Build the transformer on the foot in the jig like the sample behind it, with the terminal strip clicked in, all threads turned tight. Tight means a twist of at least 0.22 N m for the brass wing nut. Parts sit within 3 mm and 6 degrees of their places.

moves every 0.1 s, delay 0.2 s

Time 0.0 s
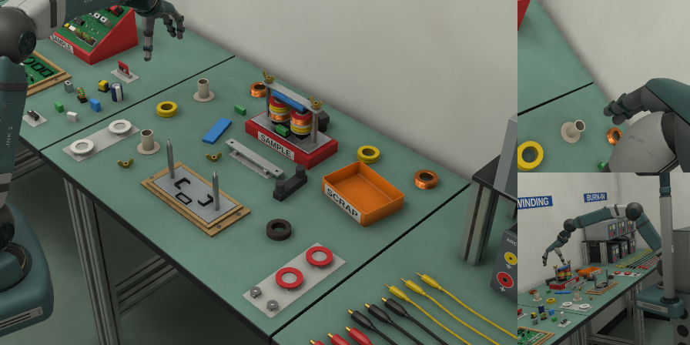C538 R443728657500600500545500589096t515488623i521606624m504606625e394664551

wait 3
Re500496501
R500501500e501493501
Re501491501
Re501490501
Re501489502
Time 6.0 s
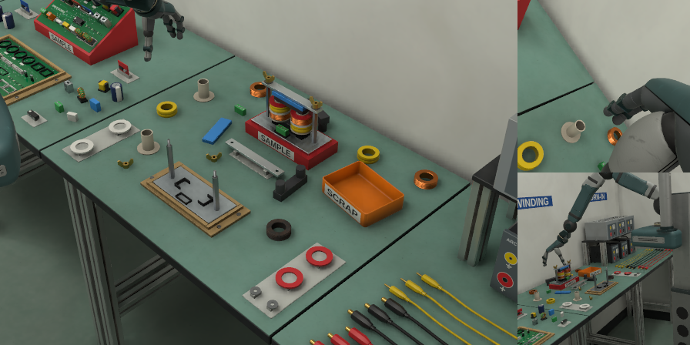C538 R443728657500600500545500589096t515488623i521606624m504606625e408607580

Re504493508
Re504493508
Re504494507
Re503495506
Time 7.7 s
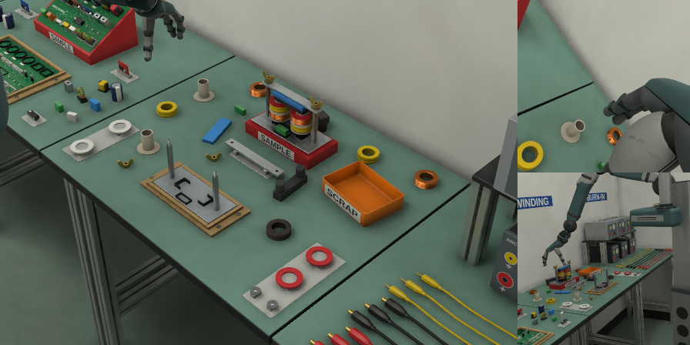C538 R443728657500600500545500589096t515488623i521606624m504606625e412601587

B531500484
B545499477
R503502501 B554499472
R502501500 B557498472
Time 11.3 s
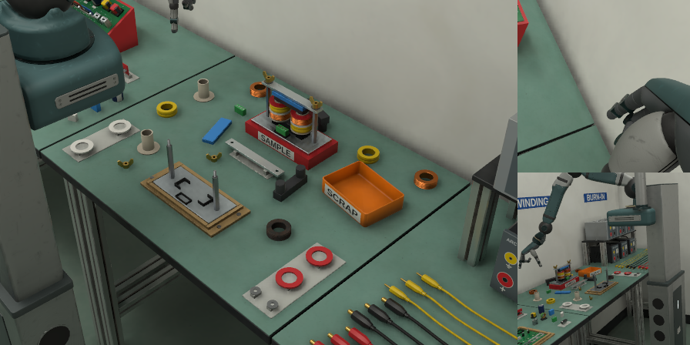C538 R452728691500600500525500597072t515488623i515605624m506544578e436601615

hold
R508510495500502500500t500508502i500486502
R516521489500503500500t500512502i500483502
R524531484500505500500t500512501i500484501
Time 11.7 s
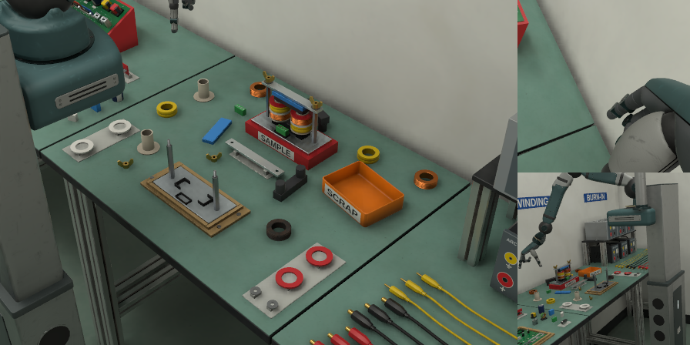C538 R452728691500600500525500597072t515488623i515605624m506544574e437602616

R530536481500506500500t500511500i500489500
R533539478500507500500t500509500i500489500
R534540478500507500500t500510500i500489500
R534540478500507500500t500511500i500489500
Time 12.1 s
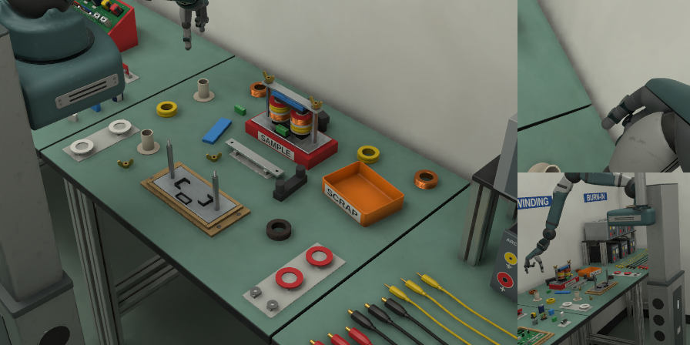C538 R463742684500600500533500594047t515502625i515586626m506544574e445613617

R533540477500507500500t500509500i500488500
R532540478501507499500t500509500i500489500
R530538480501507499500t500509500i500494500
R525532484500505500500t500510500i500496500
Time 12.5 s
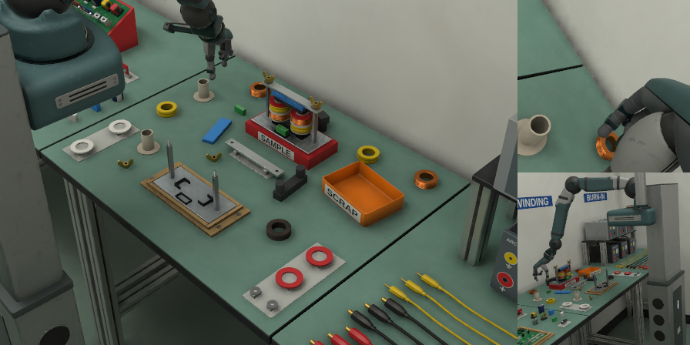C538 R477759675500600499543501590029t515514625i515572626m506544574e454628615

R518523488500504500500t500511500
R510512493t500502499i500494499
Rt500504500i500499500
Rt500503500
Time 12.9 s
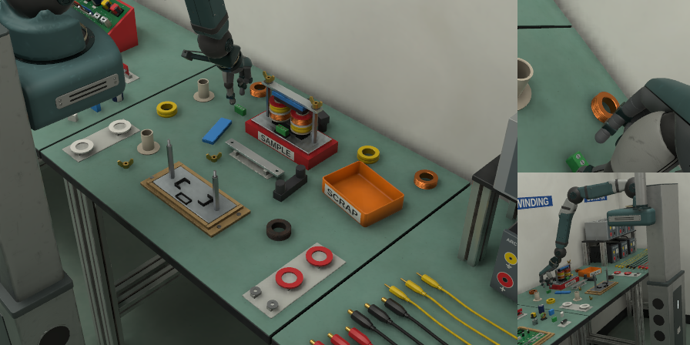C538 R486772669500600500550500587015t515525625i516566626m506544574e459638613

hold
R501501499t500504500i500498500
R500506499499498499500t500502499i500497499
R499512498499496498500i500498500
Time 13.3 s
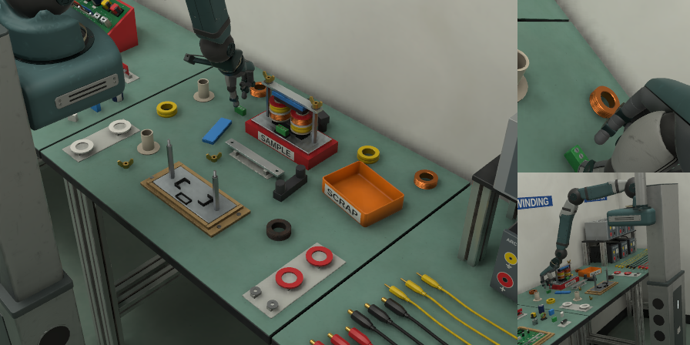C538 R487772669500600500550500587011t515528625i516565626m506544574e459638613

R499516498t500501500
R500516500499498499500
R499510500498494496500
R498503500497488492500
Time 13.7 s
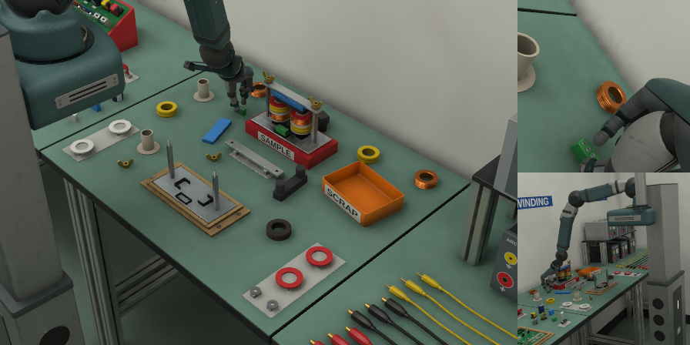C538 R487777668502600499547500588009t516530624i516563626m506544574e458644612

R497501500496483488500
R497501500495479485500
R496501500495478484500
R496500500497479483500
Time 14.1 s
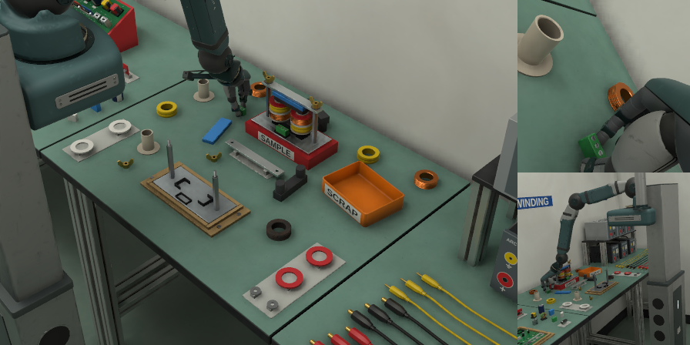C538 R486779668517599496528499596008t516530625i516563626m506544574e457645613

R497500499499481483500
R497501499500484484500
R498501499500489489500
R499501500500495495500
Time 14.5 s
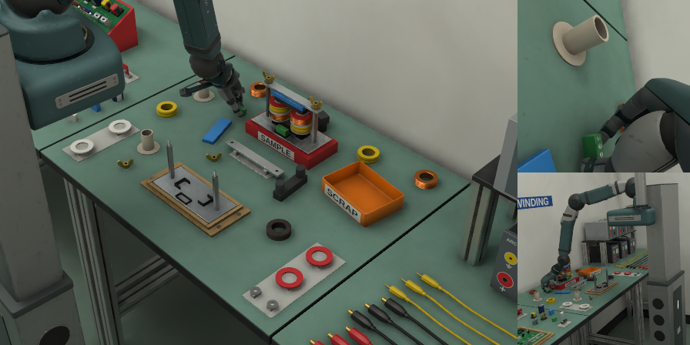C538 R486779668541591501498499600008t516530625i516563626m506544574e455646614

R501500500500503503500
R502498500500510510500
R503497501500516515500
R503497501501519517500
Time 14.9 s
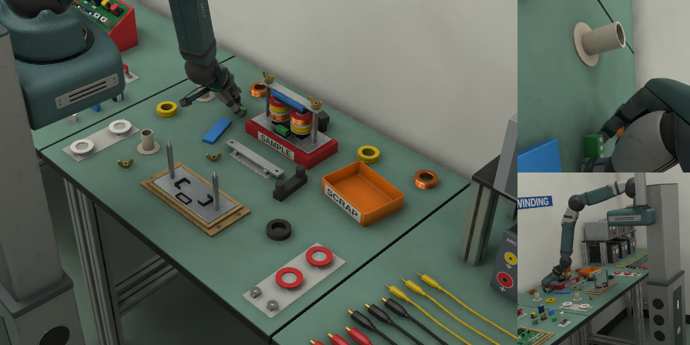C538 R486779668544590503495499600008t516530625i516563626m506544574e455646614

R503497501503522518500
R504498500504523517500
R504498500504520514500
R502498500504516511500
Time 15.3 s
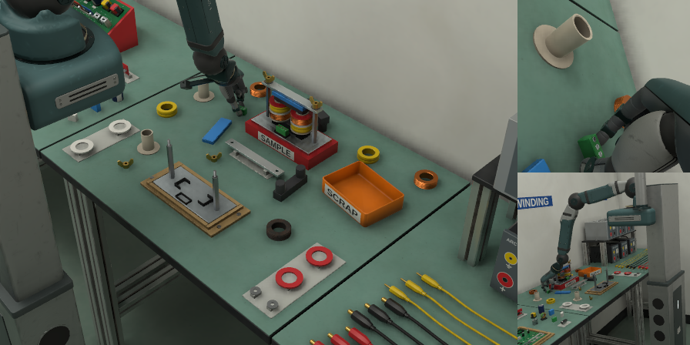C538 R486778668519598496524500597008t516530625i516563626m506544574e457644613

R501499499503510506500
hold
hold
R500500500
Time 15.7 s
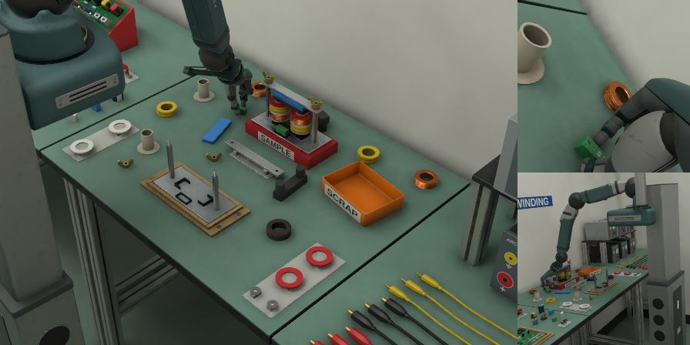C538 R486778668505600498543500590008t516530625i516563626m506544574e458644612

Rt499505500i500494500
hold
Rt499506500i500493500
Rt500506500i501493500
Rt501504498i501494498
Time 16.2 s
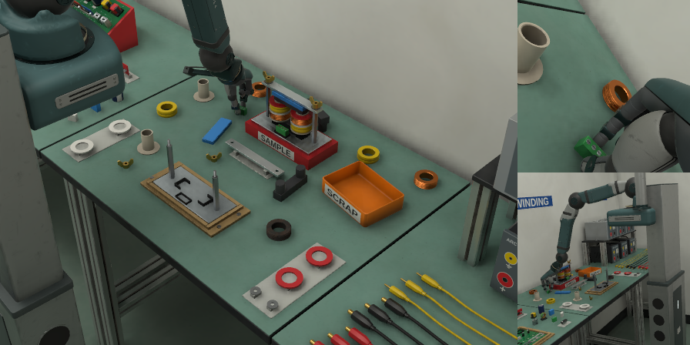C538 R486778668505600498543500590003t515534625i516559626m506544574e458644612

Rt501510496i502489495m500500497
Rt502516494i503484493
Rt502517494m500500497
R500498500m500500497
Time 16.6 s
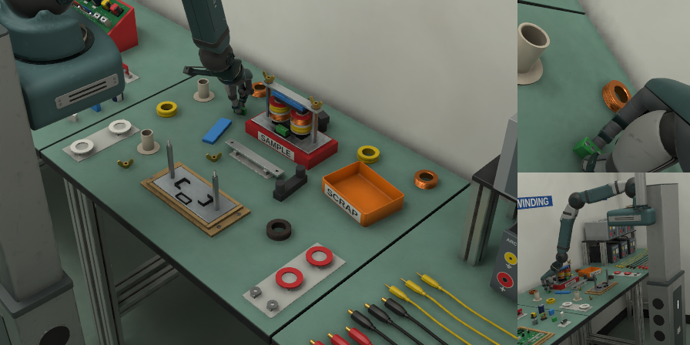C538 R486778668505600498543500590001t515534624i516557626m506544573e458644612

R500491500i502485494m500500497
R499484499m500500497
R497483492i502484494m500500497
R494485482500501500500
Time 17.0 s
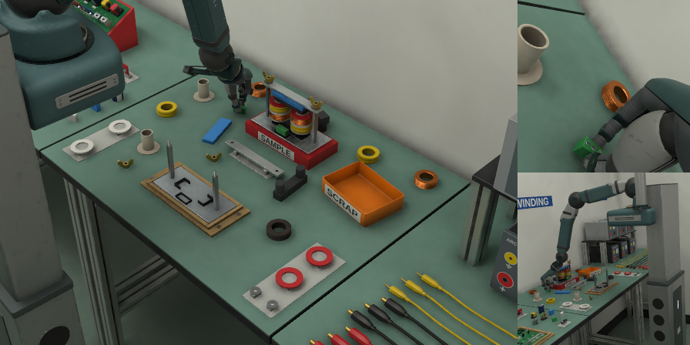C538 R486775668505600498543500590000t514536624i516557626m506544569e458640613

R490488469m500500497
R487489459499502500500
R485491453499502500500t503515495m500500497
R484492451499503500500
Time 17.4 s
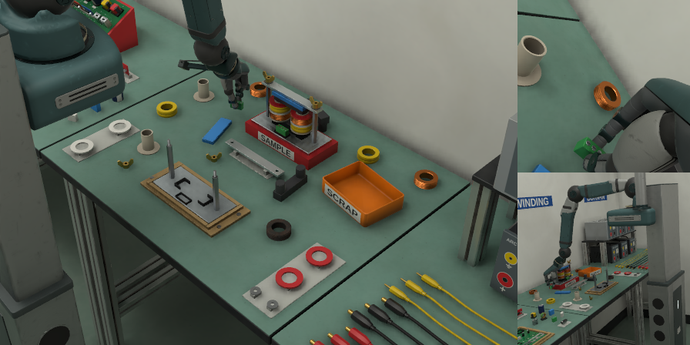C538 R483769659506600498544499590000t514535624i516557626m506544566e460630612

R484493450500503500500
R484494450500503500500m500501498
R484495451499503500500
R484495451499504500500
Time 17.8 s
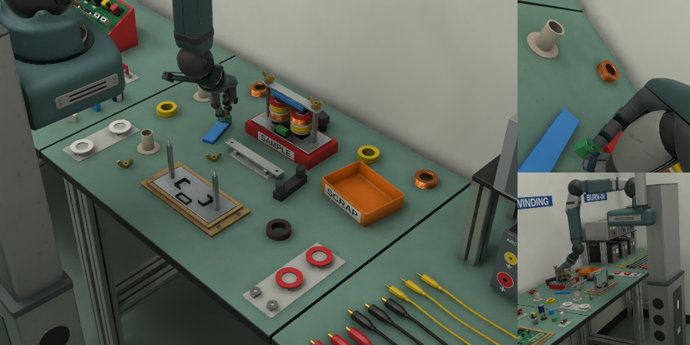C538 R477766637506600498548499588000t515535624i516557626m506544564e463625610

R484496451499504500500
R484497452499504500500
R486500456500505500500
R488504459500505500500
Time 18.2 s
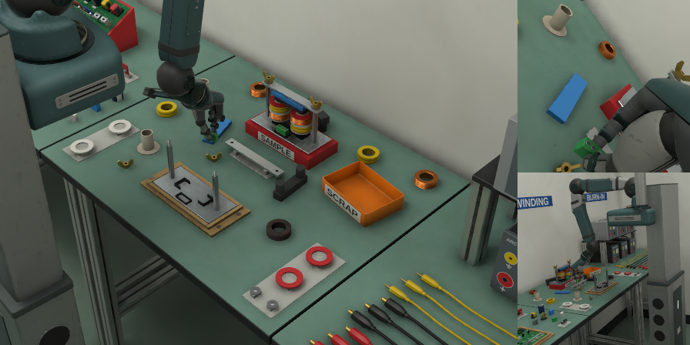C538 R470764616506600497552500585001t515535624i516557626m506545562e467625607

R488508459499505500500
R487510458499506500500
R487510459500507500500
R488510461500507500500
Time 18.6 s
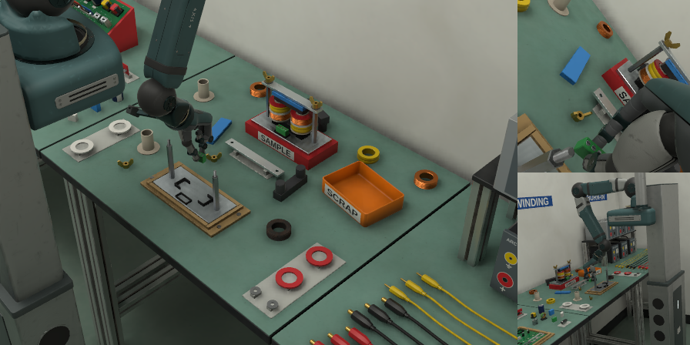C538 R465765598506600496559500581001t515535624i516557626m506545562e473634602

R489509465500507500500
R491507471500506500500
R495504483500504500500
hold
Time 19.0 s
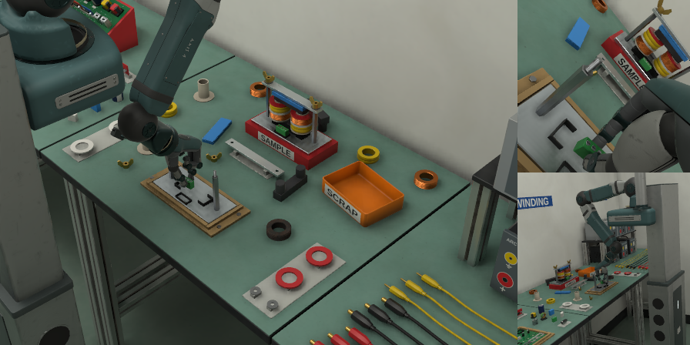C538 R460769583505600495567500574001t515535624i516557626m506545562e479646595

hold
hold
R500501501
R499503501501501500500
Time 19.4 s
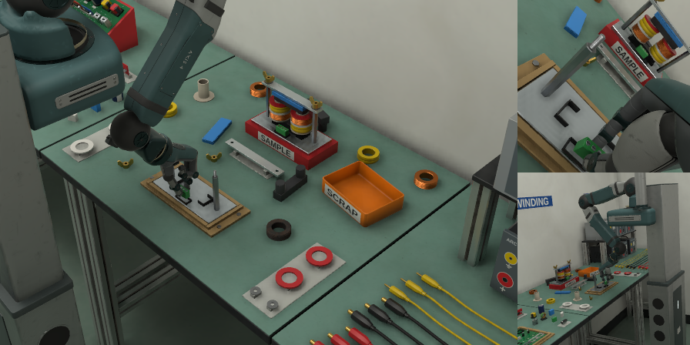C538 R459770580505600495569500572001t515535624i516557626m506545562e480647594

R499504501
R500505502501501500500
R500506501
R500507500
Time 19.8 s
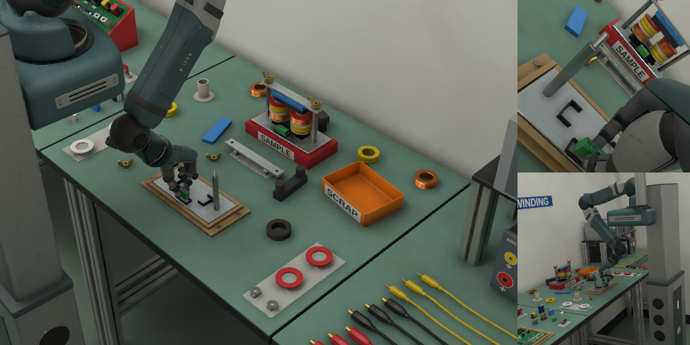C538 R459772580505600496570499572001t515535624i516557626m506545562e479649594

Rt504516495
hold
hold
R500505500t504526489i505474487m500500501
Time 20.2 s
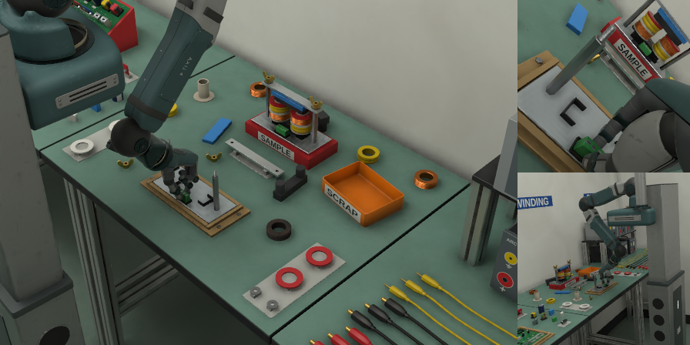C538 R459774580505600497570499572000t516536624i516557626m506545562e479650594

R500510500t506540478i509461475
R500512500t507543474i510458471
R499515500t507543474i510458471
R499514500
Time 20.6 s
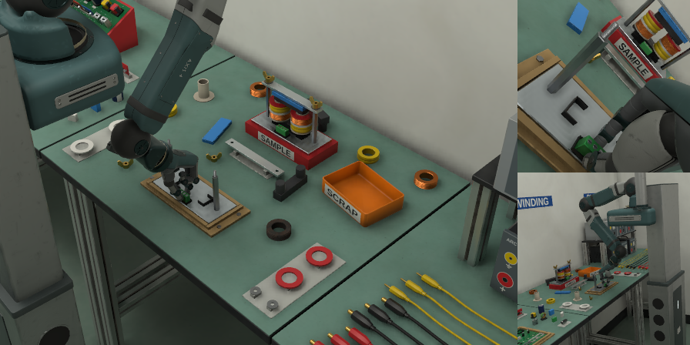C538 R459775580505600497570498572000t515537624i516556625m506545563e479652594

R500513500t507542474
R500507500499500501500
R500501500
R500500500
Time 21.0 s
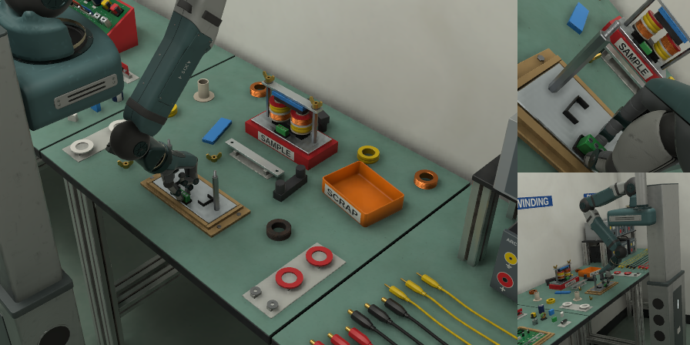C538 R459775580505600497570498571000t515538623i516557625m506545563e479652594

hold
R500501500
hold
Rt506540476i509459473m500500499
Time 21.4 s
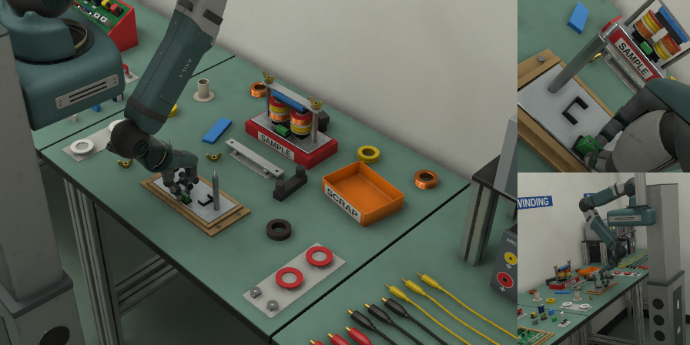C538 R459774580505600497570499572000t515538623i516557625m506545563e479651594

Rt505534482i508464479
Rt503528487i506470485m500500498
R500499500t502521492i504477490m500501498
R500497500t502514495i503484494
R500495500t501509497i502488496
R500494500t501508498i501491497m500499501
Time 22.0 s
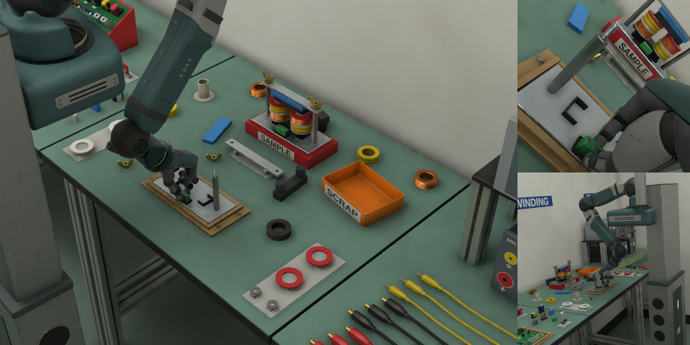C538 R459774580505600497570499572000t515536624i517557626m506546561e479651594

R500495500t500506498i500492497
Rt500505499i500493498m500499502
Ri500494498m500499503
Rt500504499m500499504
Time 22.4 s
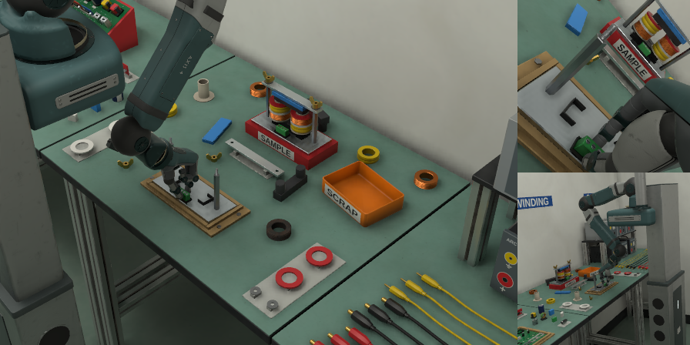C538 R459773580505600497570499572001t515535624i516558626m506545562e479650594

Ri501495499m500499504
Rm500500503
R500500500t500504499i501496499m500500503
R500501500
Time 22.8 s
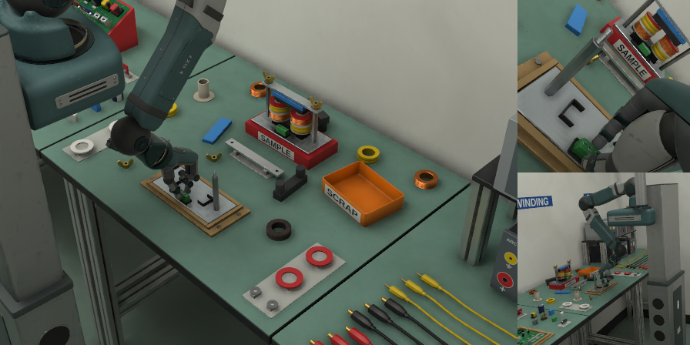C538 R459773580505600497570499572001t515535625i516558626m506544567e479650594

R500502500
Rm500500501
hold
Rm500500501
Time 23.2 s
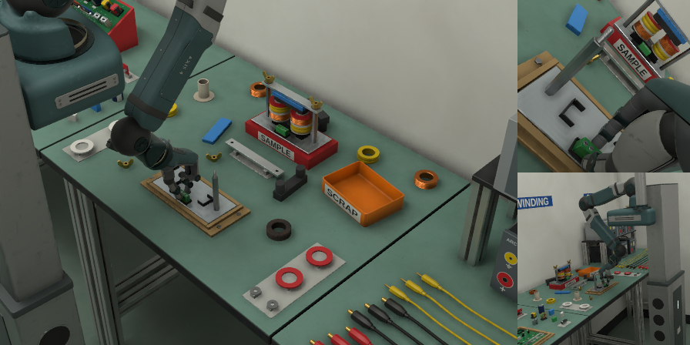C538 R459773580505600497570499572001t515535625i516558626m506544569e479650594

hold
Rt500502499i500498499
Rt500499500i500500501
Rt500498500i500502500m500500499
Rt500496500i500504500
Rt500494500i499507499m500500501
Rt500496500i499506499m500500502
Ri499503500
